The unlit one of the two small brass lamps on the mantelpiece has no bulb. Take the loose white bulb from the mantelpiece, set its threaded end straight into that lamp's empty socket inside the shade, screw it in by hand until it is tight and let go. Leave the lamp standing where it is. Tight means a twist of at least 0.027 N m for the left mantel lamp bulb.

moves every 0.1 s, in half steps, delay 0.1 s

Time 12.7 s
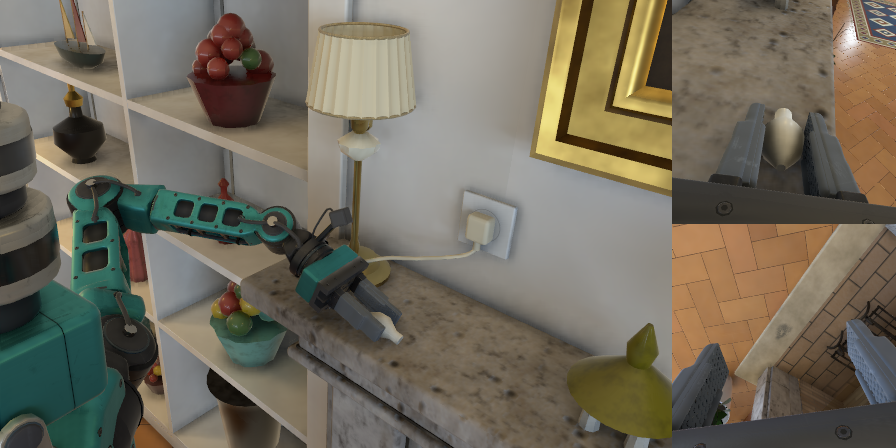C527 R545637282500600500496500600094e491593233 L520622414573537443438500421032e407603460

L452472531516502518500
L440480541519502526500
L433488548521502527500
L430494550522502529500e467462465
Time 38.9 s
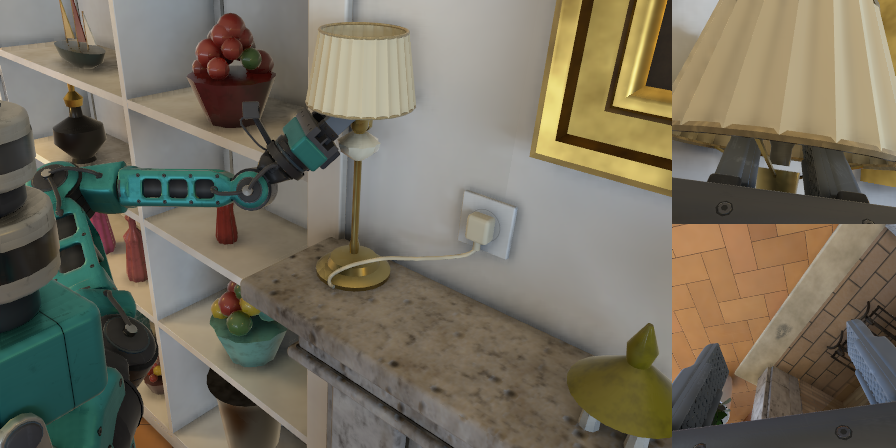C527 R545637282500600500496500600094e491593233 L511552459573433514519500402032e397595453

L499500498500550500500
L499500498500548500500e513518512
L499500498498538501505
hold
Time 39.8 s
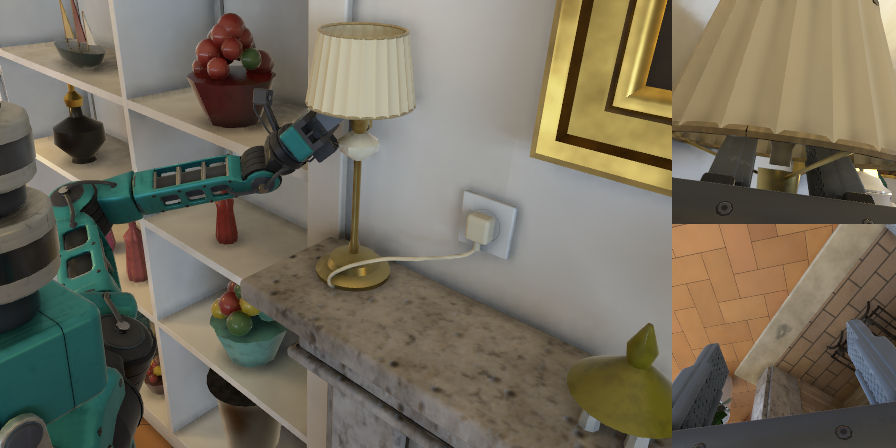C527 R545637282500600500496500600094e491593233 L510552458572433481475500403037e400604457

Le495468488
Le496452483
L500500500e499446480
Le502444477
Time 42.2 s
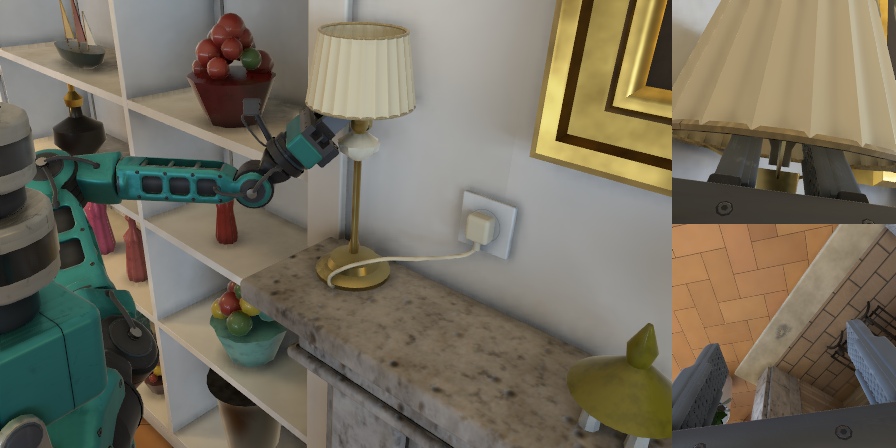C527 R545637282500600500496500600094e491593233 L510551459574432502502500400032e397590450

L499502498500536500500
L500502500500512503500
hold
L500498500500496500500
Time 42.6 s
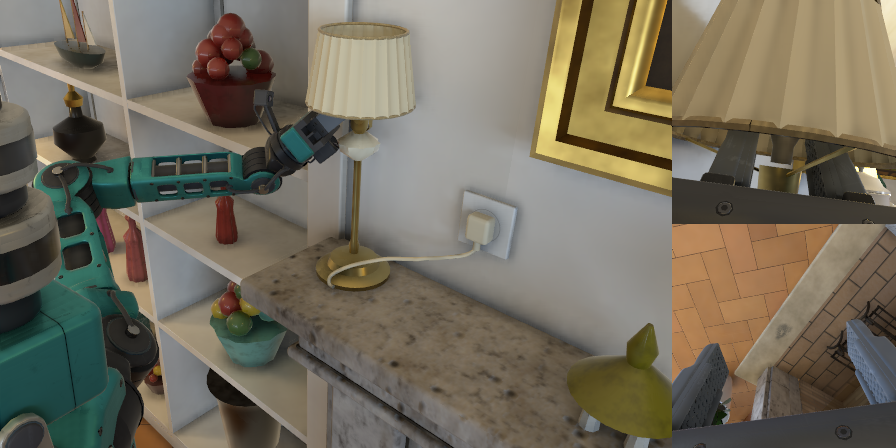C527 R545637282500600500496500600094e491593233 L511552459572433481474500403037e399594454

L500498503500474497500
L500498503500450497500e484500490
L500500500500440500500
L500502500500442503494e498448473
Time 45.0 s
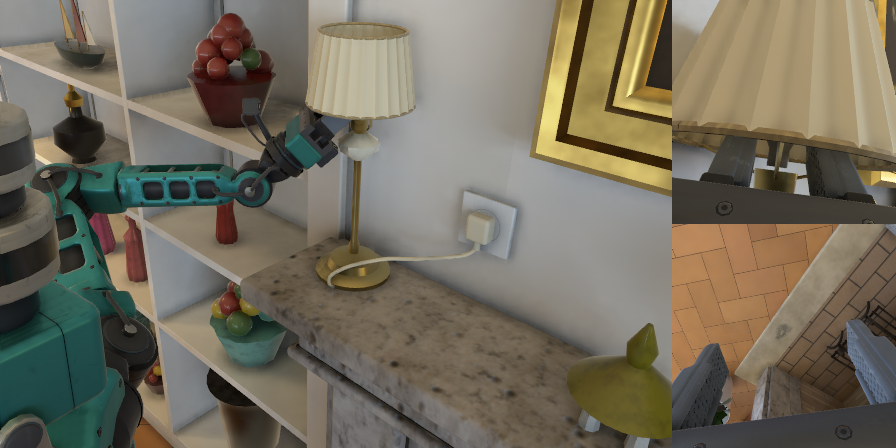C527 R545637282500600500496500600094e491593233 L510552459573433509512500401038e397595453

L501502504
L498500504500498500500
L500500500502504499500
L502498499502524499500e496528511
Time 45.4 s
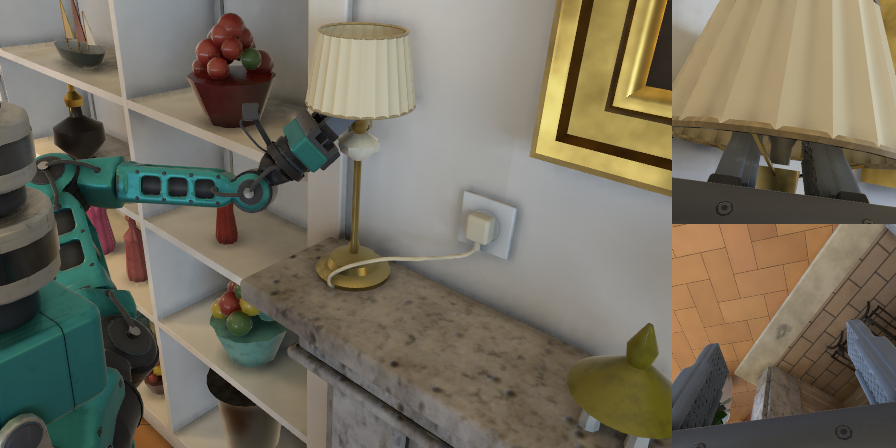C527 R545637282500600500496500600094e491593233 L510552459572433517522500402032e397590451

L500498497500544500500
L499498498500552500500
L500498497500554500500e517538523
L500500497500544500505
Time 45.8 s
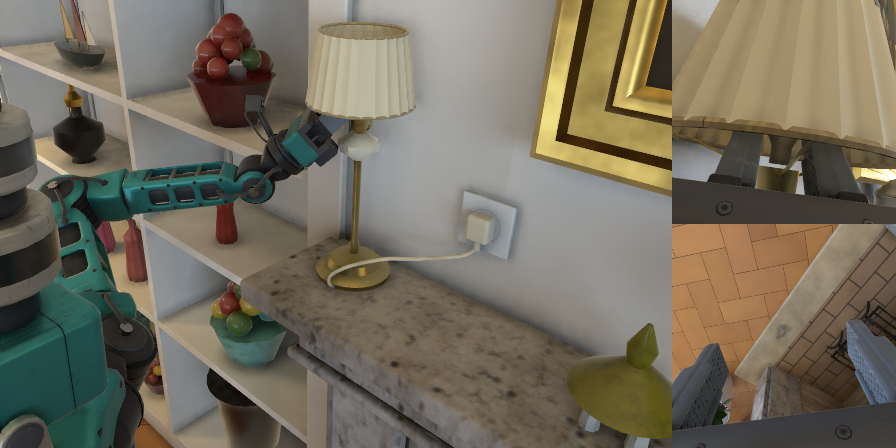C527 R545637282500600500496500600094e491593233 L511552459574433493490500401032e397601455

L500500497501524502500
hold
hold
L498500501499492498500
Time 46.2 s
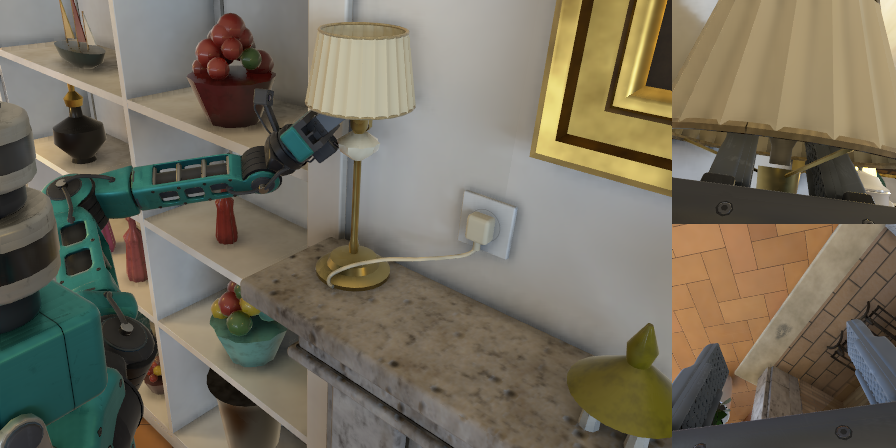C527 R545637282500600500496500600094e491593233 L511552458572433481474500403037e400601456

L498498501499472498500
L500498503500456500500e486502493
L500500500500450500500
L501502502500446500500e493450480
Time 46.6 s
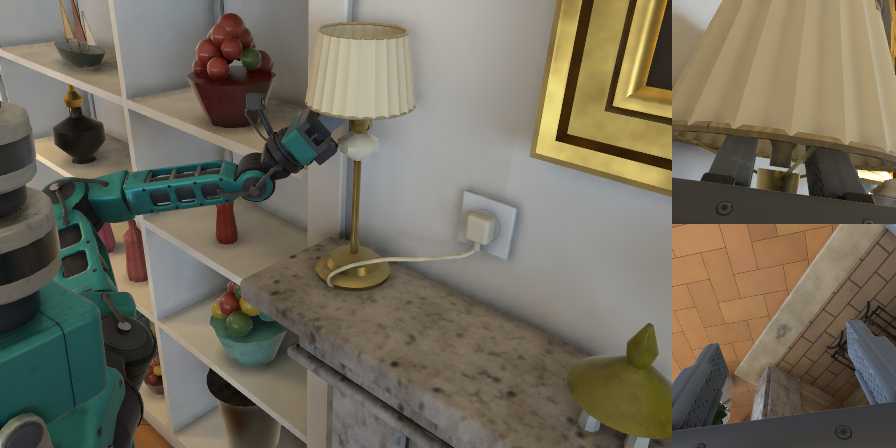C527 R545637282500600500496500600094e491593233 L510551459574433498497500400037e398602456

L501502504501456502494
L503502503500476503500
hold
hold
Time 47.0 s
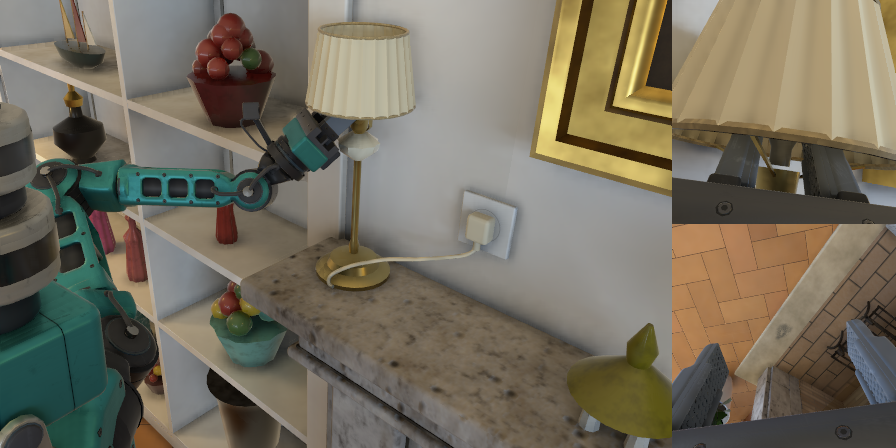C527 R545637282500600500496500600094e491593233 L511552459572433517523500403032e397593452

L500500500502512499500
L500500497502534499500
L499500496500548500500
L499500498500550500500e511556522
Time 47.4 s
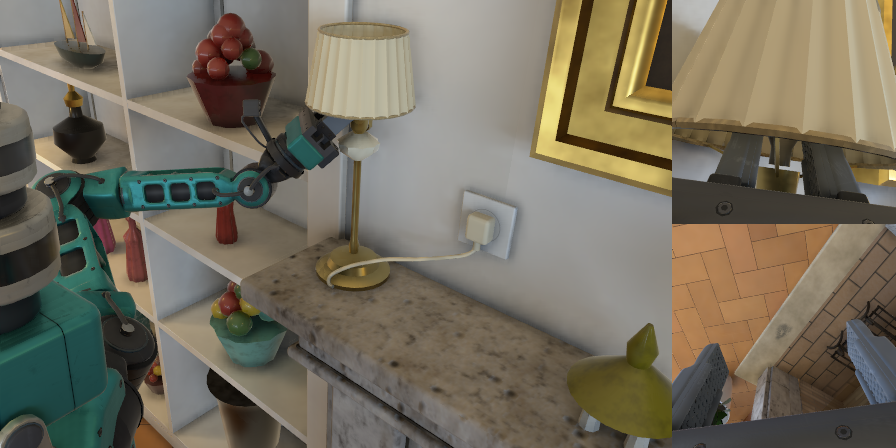C527 R545637282500600500496500600094e491593233 L511552459574433504506500400032e397598454

L499500498500548500500
L499502498500540500505e511490504
hold
L500502500
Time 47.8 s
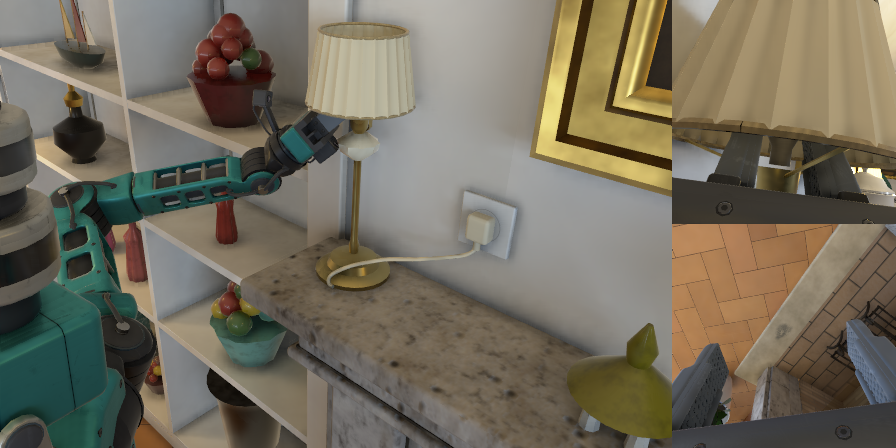C527 R545637282500600500496500600094e491593233 L511552459572433481475500403037e400605457

L500498500500500500500
L500498500500492500500
L500498503499472498500
L498498501499458498500e488504495
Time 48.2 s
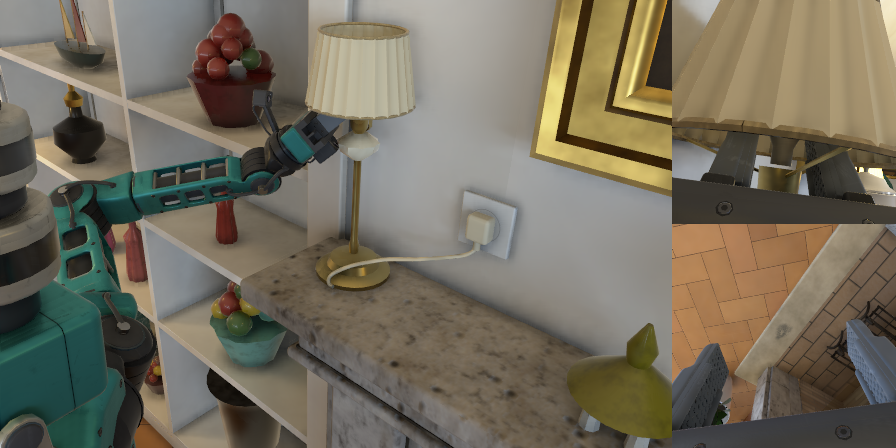C527 R545637282500600500496500600094e491593233 L510552459572433485480500402037e400604457

L500500500500454500500
L500502500501450502500e490448479
L501502502500454503494
L503502503500472503500
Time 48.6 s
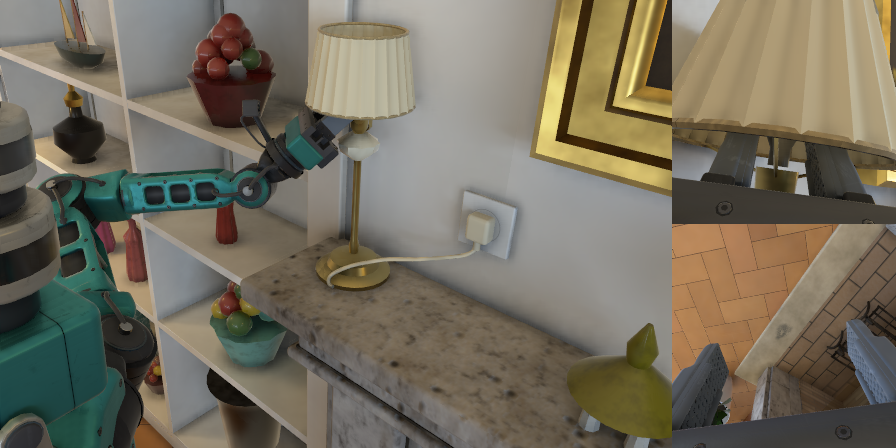C527 R545637282500600500496500600094e491593233 L510552459573433511515500401037e397600455

hold
hold
L500500500499508498500
L500500497499528498500
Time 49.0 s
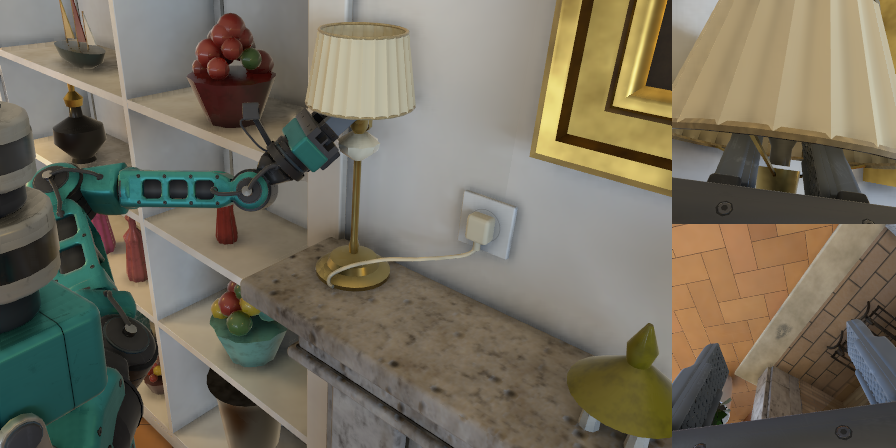C527 R545637282500600500496500600094e491593233 L511552459573433516522500402032e397595453

L500500497502544499500
L499500498500548500500
L500500497500544500500e516536515
L499500498500542500505
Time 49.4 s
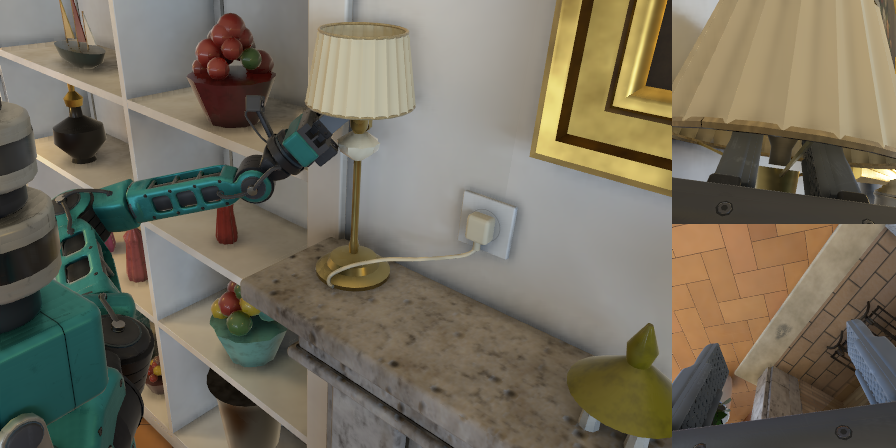C527 R545637282500600500496500600094e491593233 L511552459574433493491500400032e399608458

L500502500500530500500
L500502500
hold
L499498498500498500500
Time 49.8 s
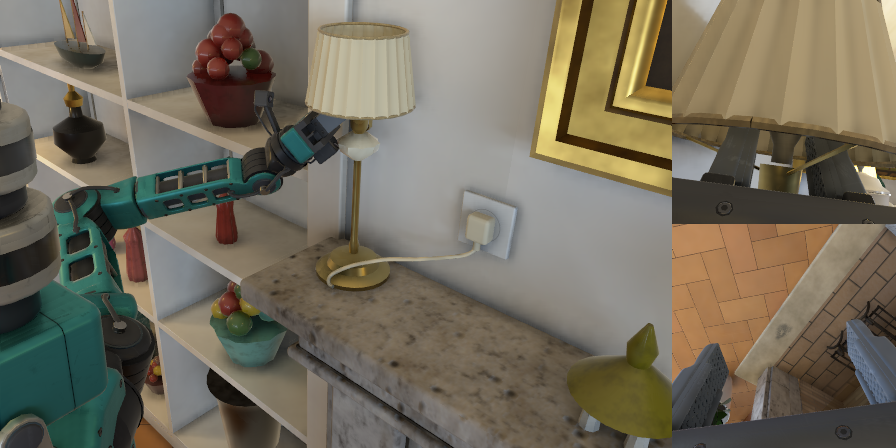C527 R545637282500600500496500600094e491593233 L511552459571433481474500403037e401607458

L500498500500484500500e493504498
L500498503500468500500e489508496
L498500501500458500500e489498494
L500500500500454500500
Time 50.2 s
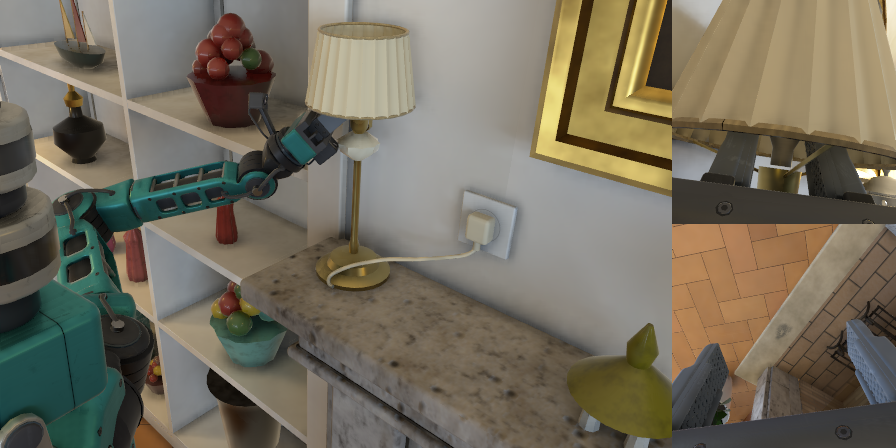C527 R545637282500600500496500600094e491593233 L510552459573432493490500401037e399608458

L501500502500454500500
L501502504501458502494
L501502504500474503500
hold
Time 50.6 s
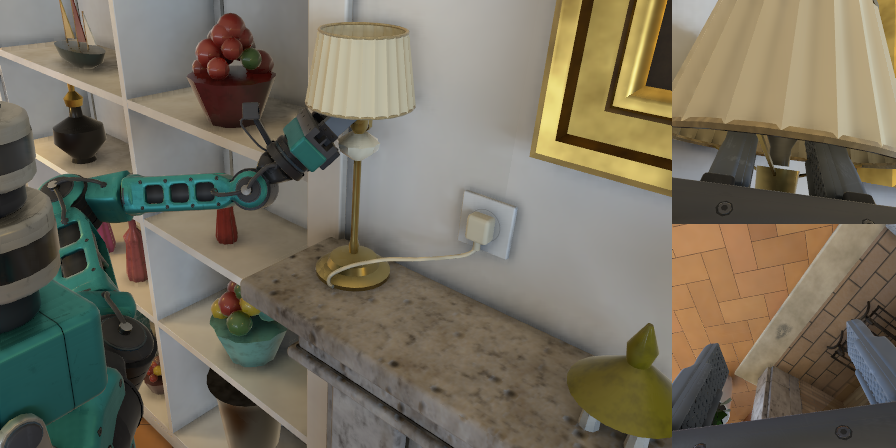C527 R545637282500600500496500600094e491593233 L511552459573433516521500402037e398601455

hold
L500500500502506499500
L499500498502526499500
L499500496500542500500
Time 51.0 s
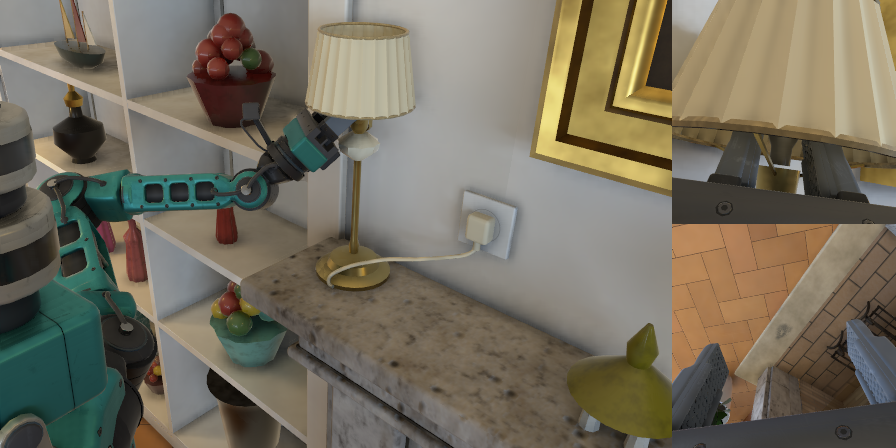C527 R545637282500600500496500600094e491593233 L511552459573433513518500402032e398600455

L500500497500544500500e511562519
L500500500500542500500
L500500500499540498500e511504506
L499500498500532500505
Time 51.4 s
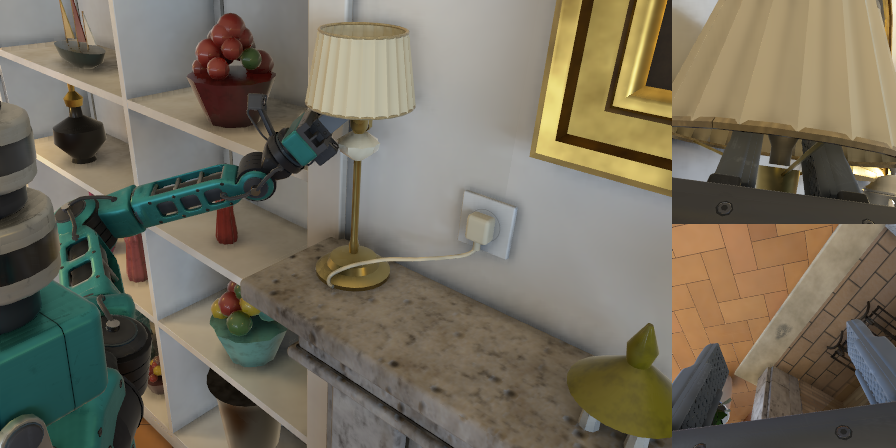C527 R545637282500600500496500600094e491593233 L511552459573433489486500401032e400612459

L500502497501518502500
L500500500498506501500
hold
hold
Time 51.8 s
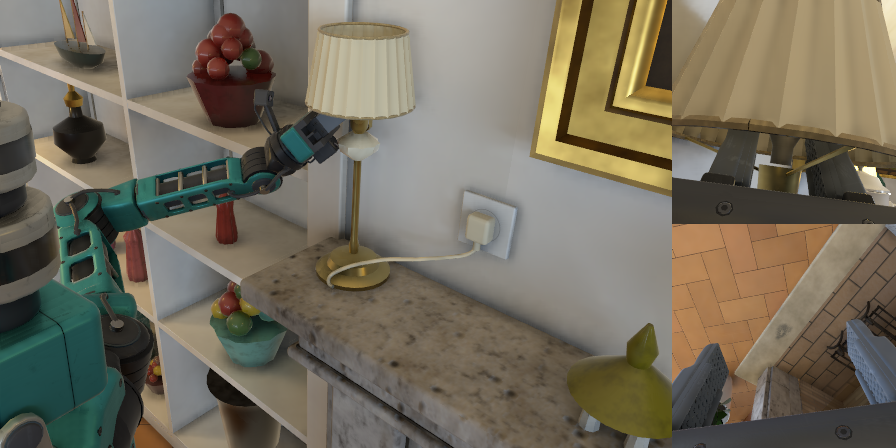C527 R545637282500600500496500600094e491593233 L511552459572433481474500403037e401609459

hold
hold
hold
Le493476492
Le491458487
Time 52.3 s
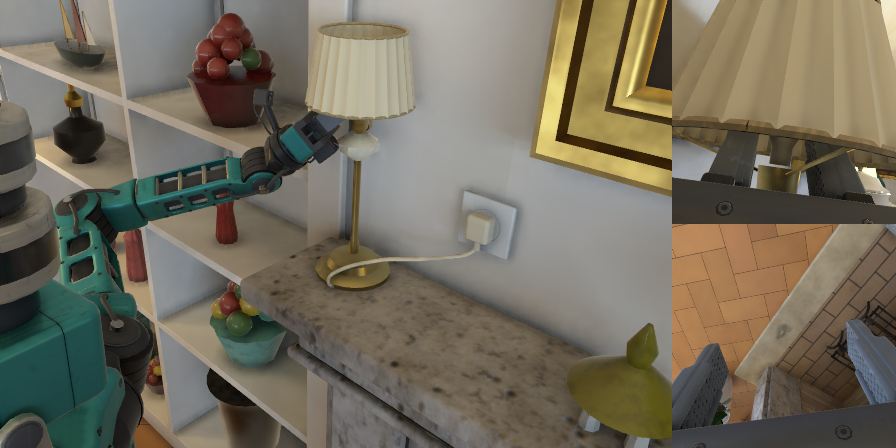C527 R545637282500600500496500600094e491593233 L510552459572433481474500403037e401609459

Le491452484
L500500500e494448481
Le497444479
Le502442477
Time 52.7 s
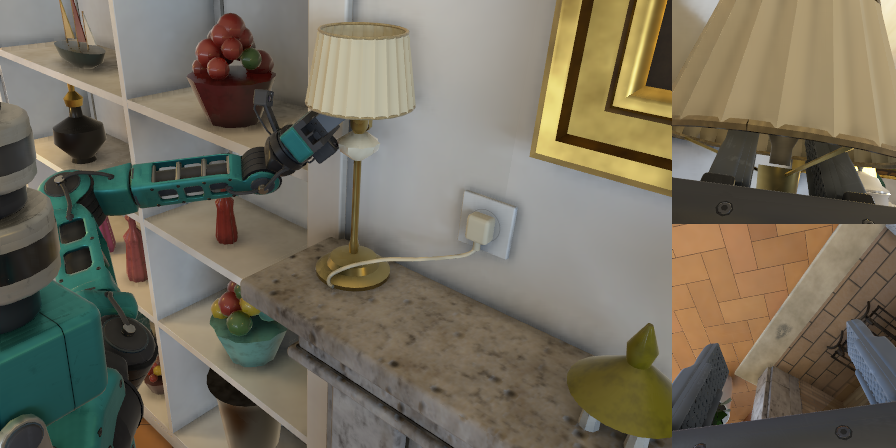C527 R545637282500600500496500600094e491593233 L511552459572433481474500403037e399599455

Le505440475
Le508440472
Le512440471
Le515440468
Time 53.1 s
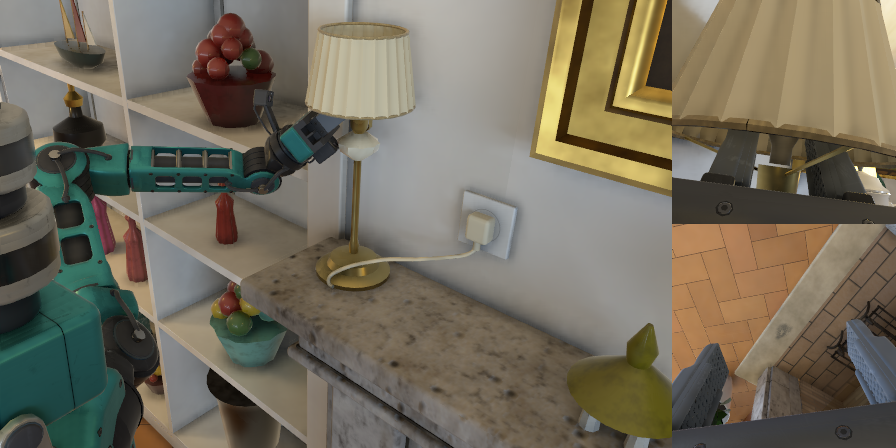C527 R545637282500600500496500600094e491593233 L511552458572433481474500403037e401582448

Le518450472
hold
hold
hold
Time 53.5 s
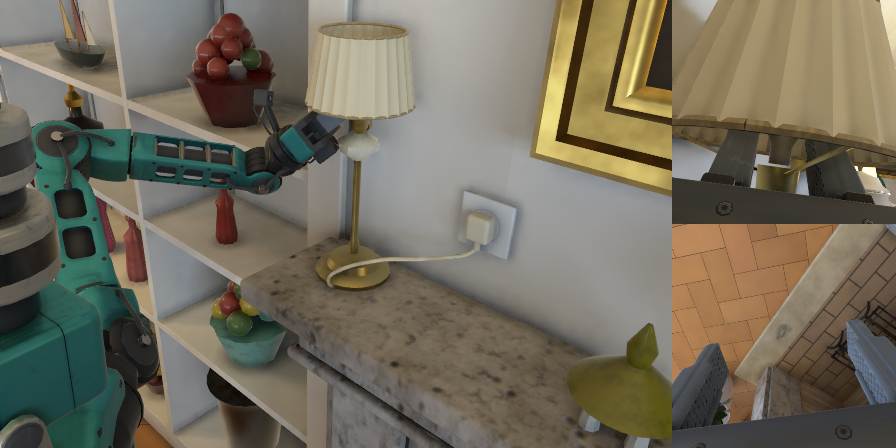C527 R545638282500600500496500600094e491593233 L511552458572433481474500403037e403576444

L500500503502472499500e479518503
L498498504500444497500e463534506
L498498501499436498500e471532506
L501502502500442503494e488516505
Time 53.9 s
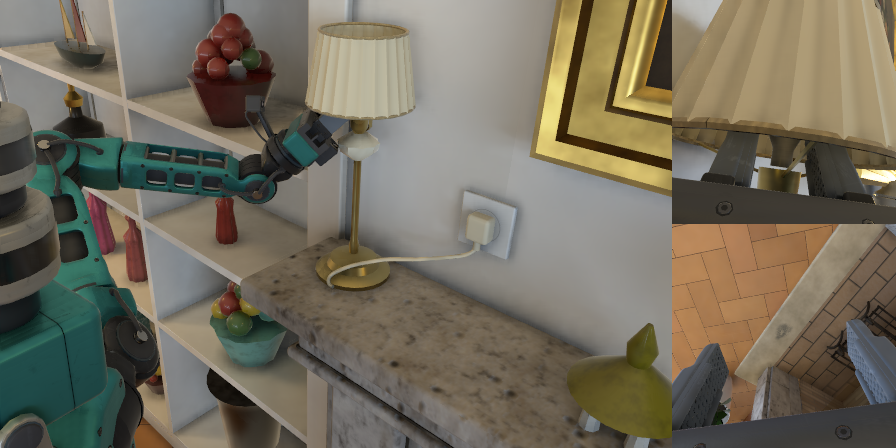C527 R545637282500600500496500600094e491593233 L510551459573432501501500400037e399580445

L501504502500464503500
L498502501501486502500e503500500
hold
L500500500500504500500
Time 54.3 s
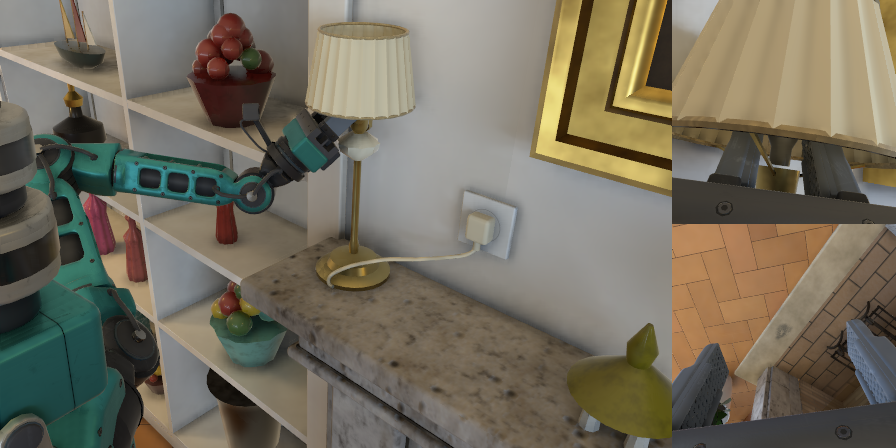C527 R545637282500600500496500600094e491593233 L510552459572433517523500403032e398581446

L499500498500528500500
L500500497502552499500e495562534
L499500498500562497500
L500500497500560500505e518532527
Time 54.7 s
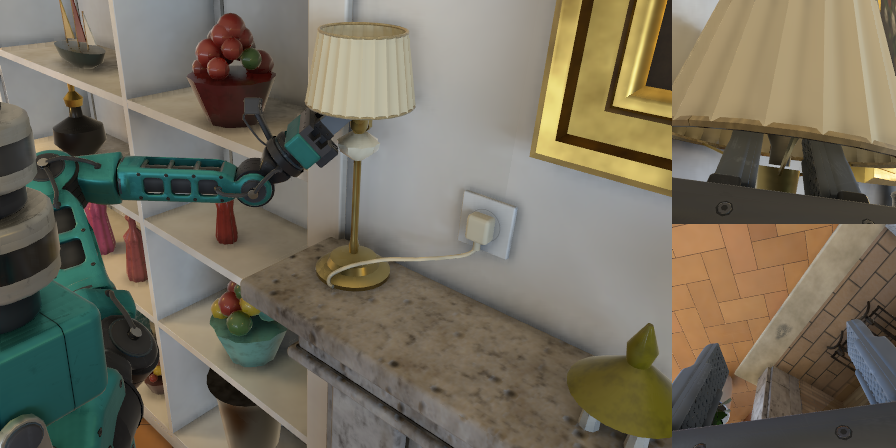C527 R545637282500600500496500600094e491593233 L511552459574432497497501400032e397589450

L499502498500536503500
hold
L500500500500502500500
L501498502500496500500
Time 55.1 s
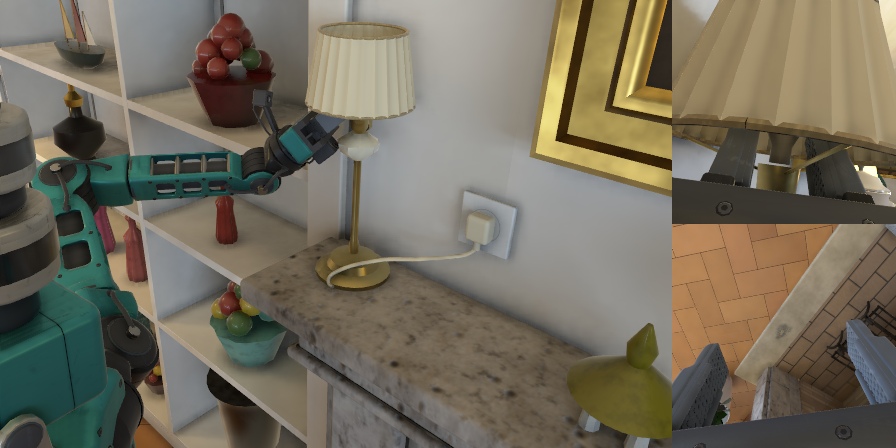C527 R545637282500600500496500600094e491593233 L510552458572433481474500403037e399593453

L500498503499474498500
L498498501500450497500e481500490
L500498500500440500500
L501500502501440502494e499450474
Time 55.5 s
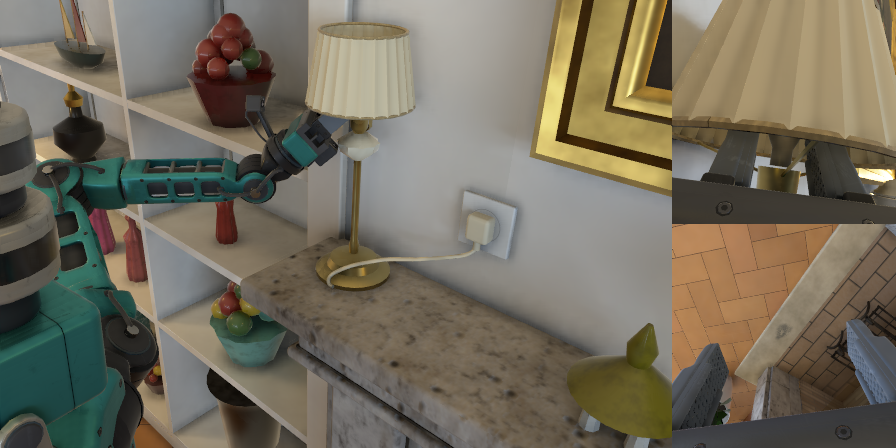C527 R545637282500600500496500600094e491593233 L510552459573432499499500400037e397593452

L501504504501458502500
hold
hold
L500502500498504501500
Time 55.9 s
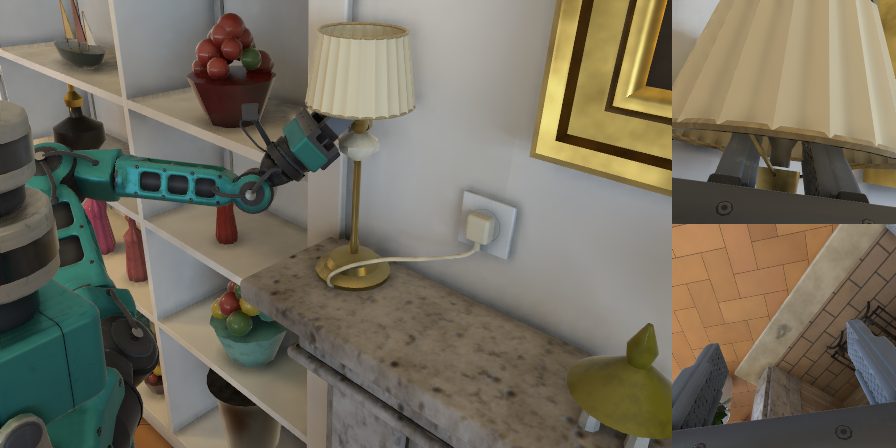C527 R545637282500600500496500600094e491593233 L510552459572433517523501403032e397585448

L502502499500524500500
L500502497500548500500e496564530
L499502498500560500500e505562530
L500502497500560500505
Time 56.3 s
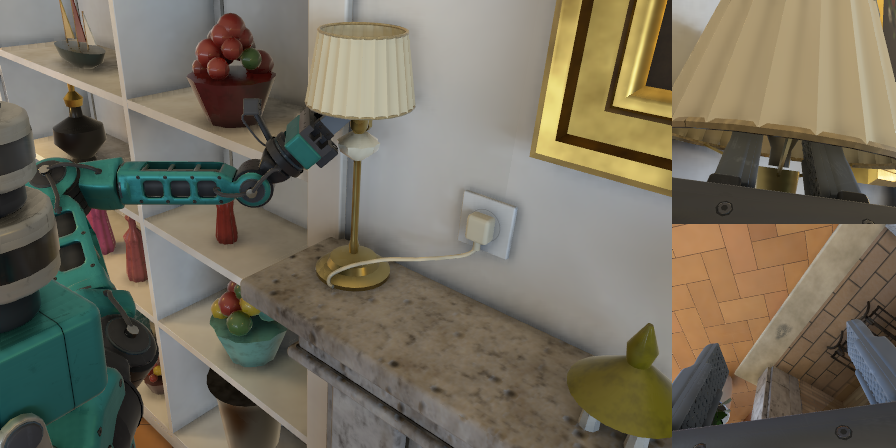C527 R545637282500600500496500600094e491593233 L510552459574432499499500400032e396592451

L502502499501542502500
L500502500500518503500
hold
hold
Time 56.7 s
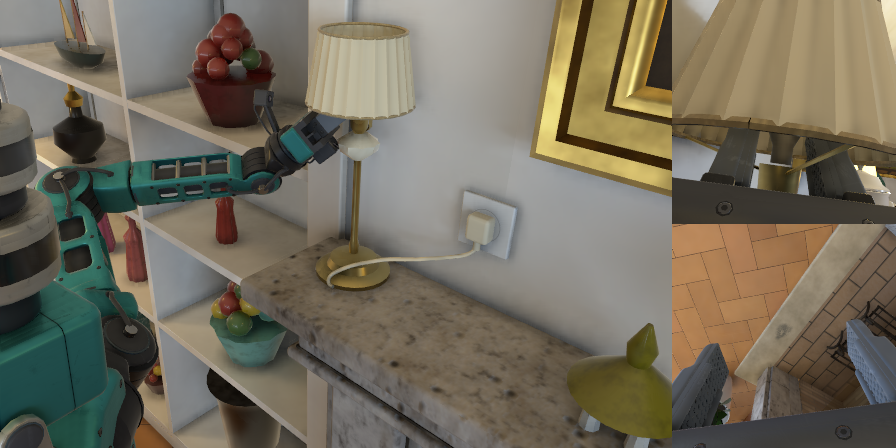C527 R545637282500600500496500600094e491593233 L510552459572433481474500403037e399597455

L501498502500482497500
L500498503500460497500e486508496
L498500501500448500500
L498500501500442500500e491464481
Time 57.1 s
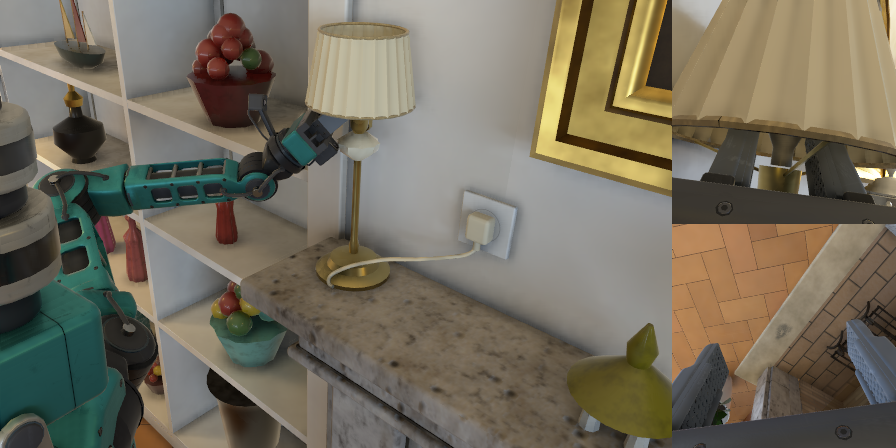C527 R545637282500600500496500600094e491593233 L510552459573432495493500400037e398598454

L503502503500448503494
L503504503500470503500
L500502503500490500500
hold
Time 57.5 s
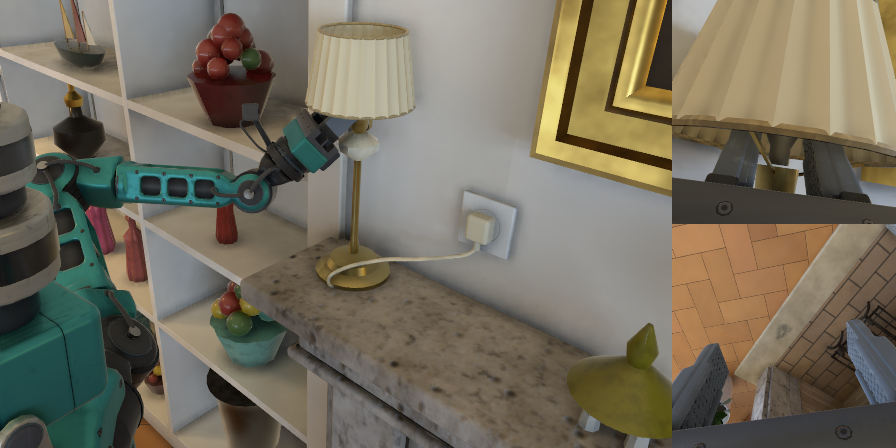C527 R545637282500600500496500600094e491593233 L510552459572433517523500403033e397590451

L500500500500508500500
L499500498500530500500
L500500497500548500500e499564527
L500500497500552500500
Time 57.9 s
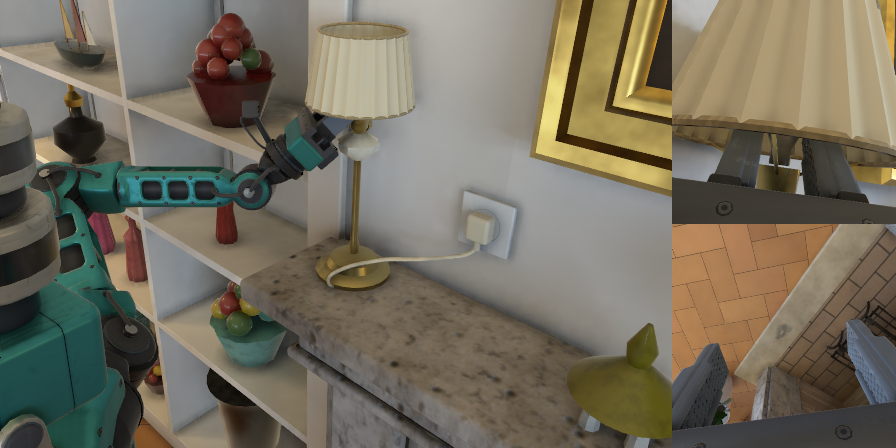C527 R545637282500600500496500600094e491593233 L510552459574433506508500400032e396594452

L499500498500552500500e516530518
L499500498500542500505
hold
L500500500
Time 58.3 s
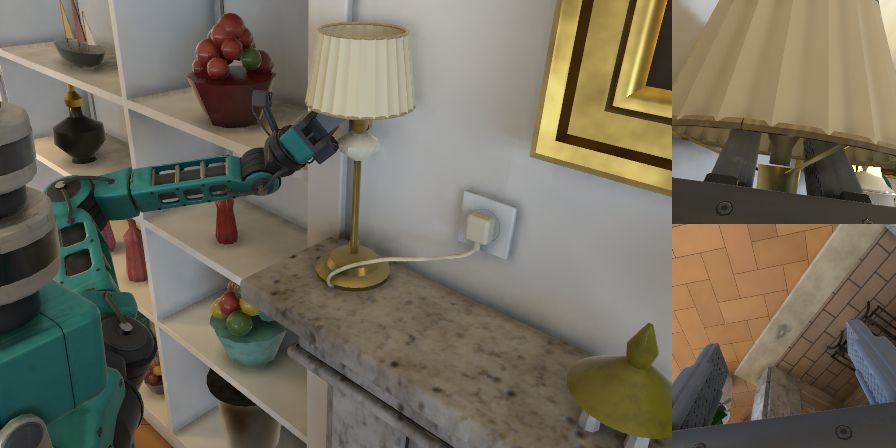C527 R545637282500600500496500600094e491593233 L510552459572433481475500403037e399602456

hold
L500500500500488500500
L500498503499468498500e489508496
L498498501499454498500e485498492
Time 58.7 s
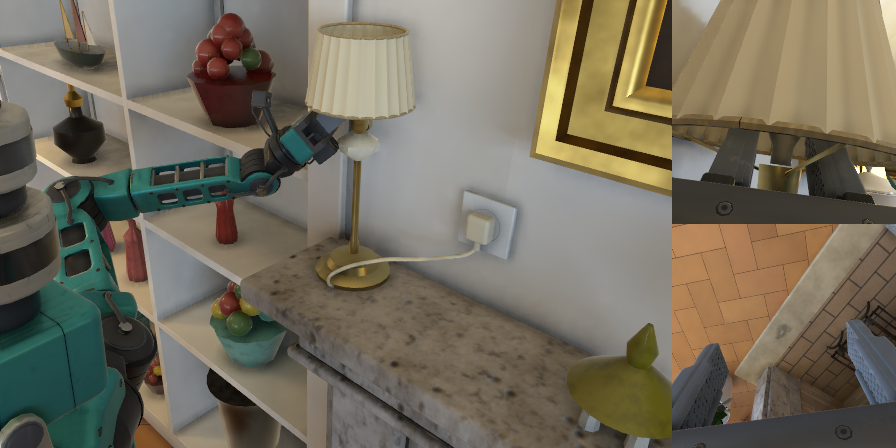C527 R545637282500600500496500600094e491593233 L510552459573433486481500402037e399602456

L500500500500448500500
L501502502501446502494e497444479
L501502504501460502500
L501502504498482501500
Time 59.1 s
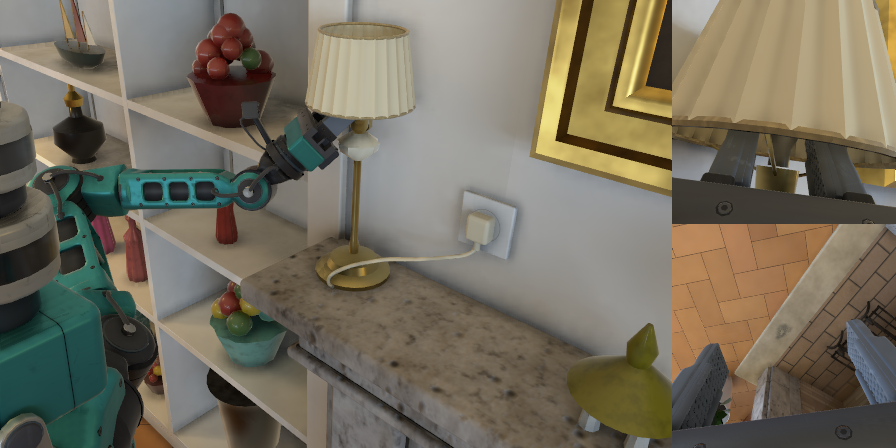C527 R545637282500600500496500600094e491593233 L510552459573433514519500402033e397596453

L501502502
L500502500500500500500
L500500500500516500500
L500500497500540500500
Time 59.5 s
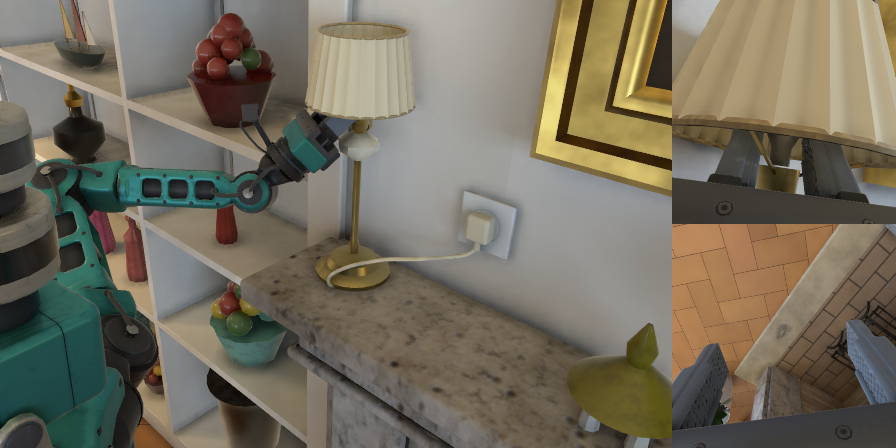C527 R545637282500600500496500600094e491593233 L510552459572433516521500402032e397593452

L500500497502550499500
L502500499500550500500e515548521
L500500500500548500505
L500502497501534502500e510488502
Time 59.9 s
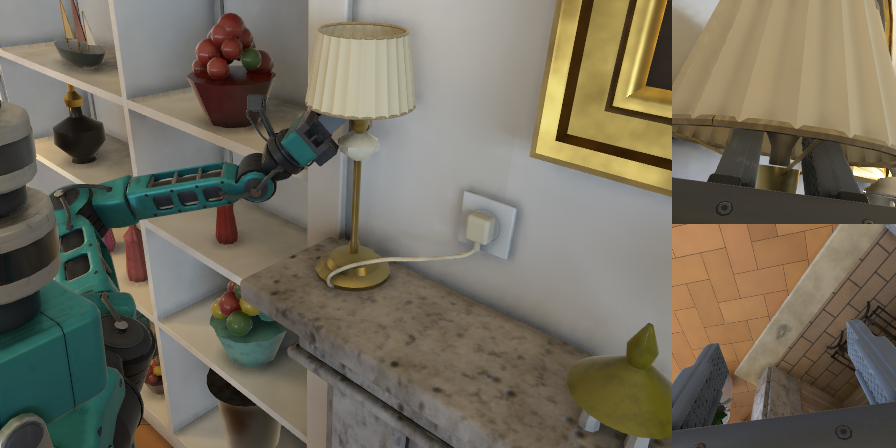C527 R545637282500600500496500600094e491593233 L510552459573432489485500401032e399605457

L500502500
L500500500500504500500
hold
L500498500499484498500
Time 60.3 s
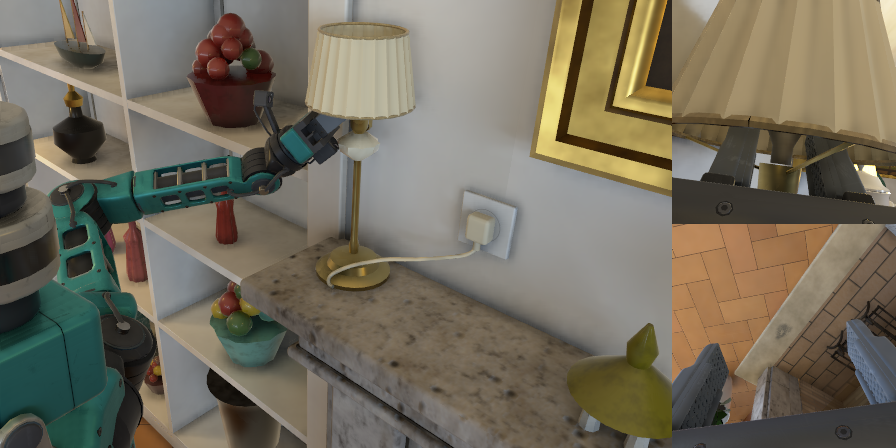C527 R545637282500600500496500600094e491593233 L511552459572433480474500403037e400604457

L498498501499464498500e486512496
L497498500500454500500e484494490
L500500500501450502500
L503502503500448500494
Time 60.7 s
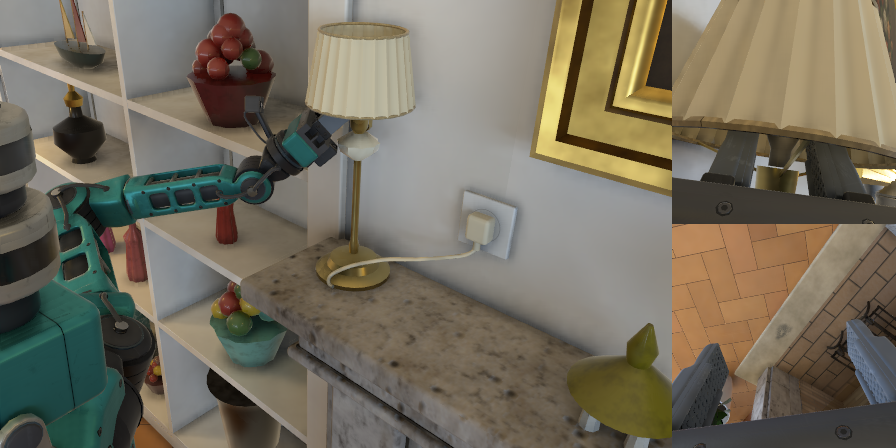C527 R545637282500600500496500600094e491593233 L510552459574432500500500400037e398605456

L502504506498460501500
hold
L500502500500510500500e497510503
L500502497502536499500e500548516
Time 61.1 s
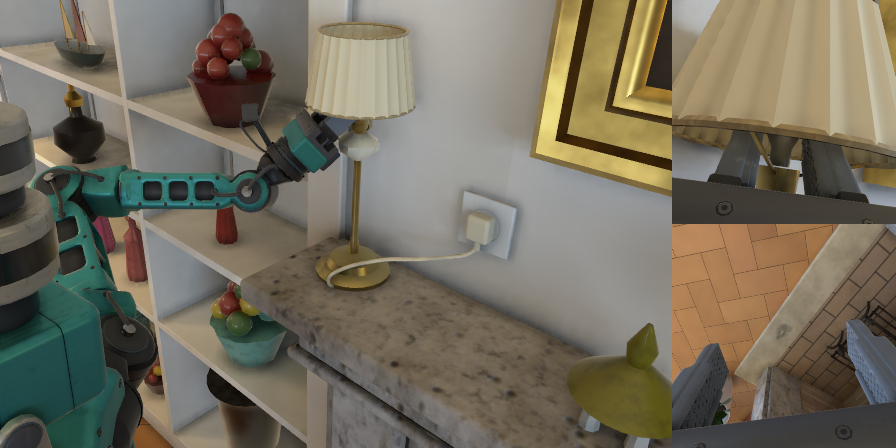C527 R545637282500600500496500600094e491593233 L510552459572433516522500402032e398597454

L500500497500548500500
L500502500501548502500
L500500500500546500500e513524512
L500502500498538501505
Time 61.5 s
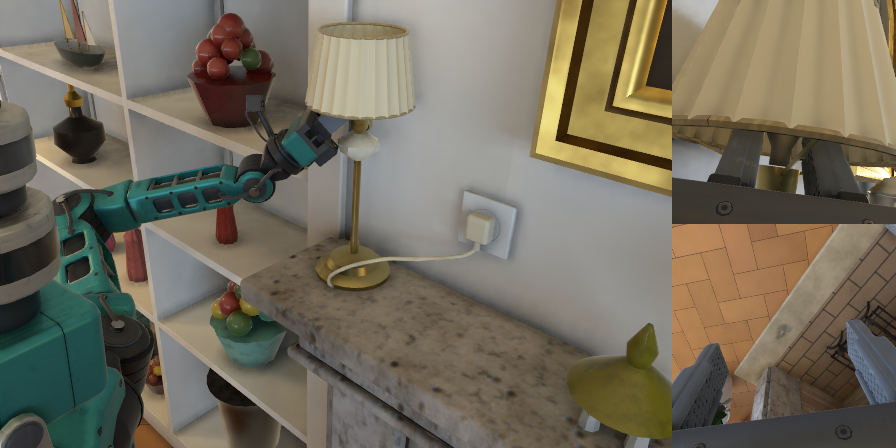C527 R545637282500600500496500600094e491593233 L510552459573432491488501401032e399608458

L502502499501522502500
L500500500500506500500
hold
hold
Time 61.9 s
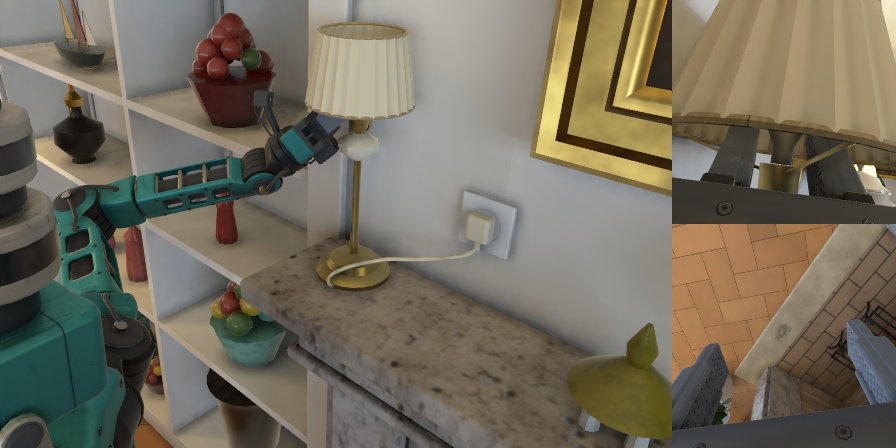C527 R545637282500600500496500600094e491593233 L510552459572433481474500403038e400607458

L500500500
hold
hold
L500500500500480500500
L500498503500462500500e489510496
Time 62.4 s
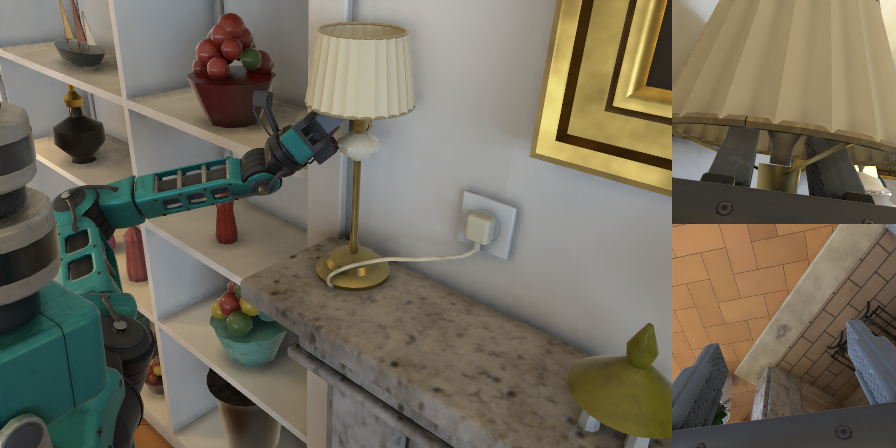C527 R545637282500600500496500600094e491593233 L510552459572433483477500403038e400607458

L500500500500458500500e487486490
L501502502500458500492
L501502502501470502500
hold
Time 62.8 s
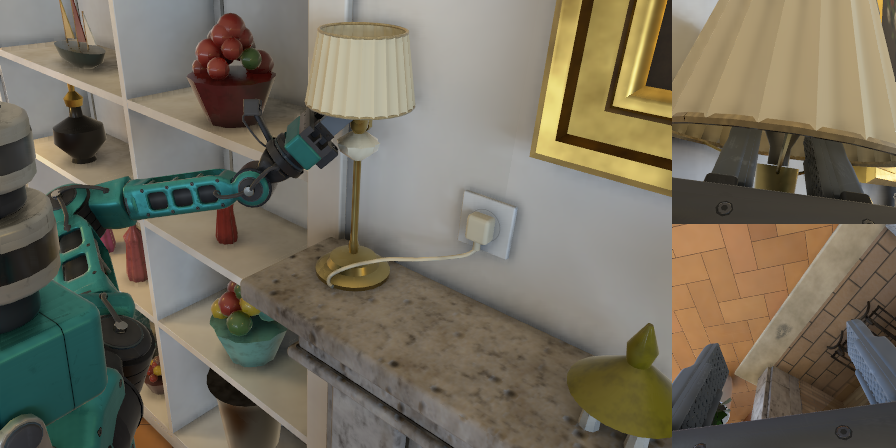C527 R545637282500600500496500600094e491593233 L510552459574433505507500400033e398605457

hold
L500500500500502500500
L499500498500516500497
L500500497500534500500
